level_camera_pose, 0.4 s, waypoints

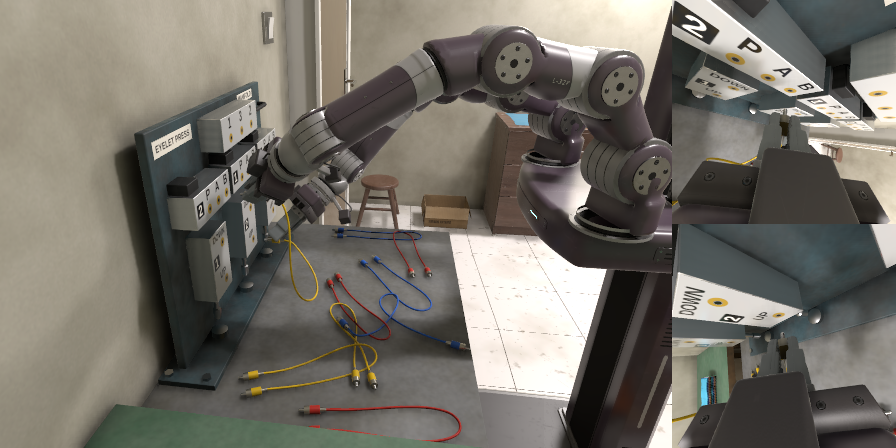R -131 446 903, -71 59 -39, 11 64 76, 12. L -150 291 765, -56 59 58, 11 -64 76, 12. Base. Camera 592, 0 42 91, 100 0 0
R467611476429559461511564576012 L462573441444559558511436576012 B500500500

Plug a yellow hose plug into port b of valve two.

R467612476429559461511564576000 L462573442444559558511436576000
